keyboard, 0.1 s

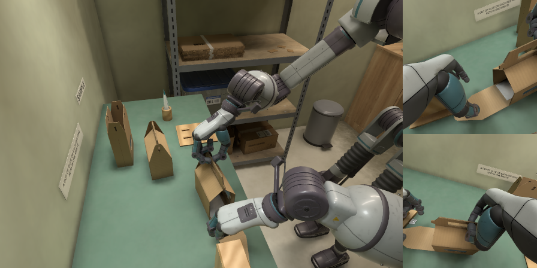R 30 543 539, 5 95 -32, -99 1 -12, 0, tips 24 47 132, 28 65 134, 9 56 79. L 78 610 359, -6 97 25, 97 -1 25, 45, tips 21 -14 153, 22 -104 155, 9 -55 92. Base. Camera 697, 0 62 78, 100 0 0

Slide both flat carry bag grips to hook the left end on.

R> a2 r1 w7 L> x3 thumb 1 -2 -4 index 1 3 -4
